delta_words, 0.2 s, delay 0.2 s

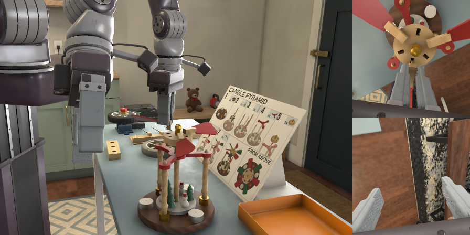R -118 156 413, 6 87 -49, 35 -48 -81, 94. L -22 209 775, -3 100 1, -37 0 -93, 11. Base. Camera 459, 1 26 97, 100 -2 0

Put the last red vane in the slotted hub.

R right 0 open 1 L down 8 away 1 tipaway 0 close 11 B500500500
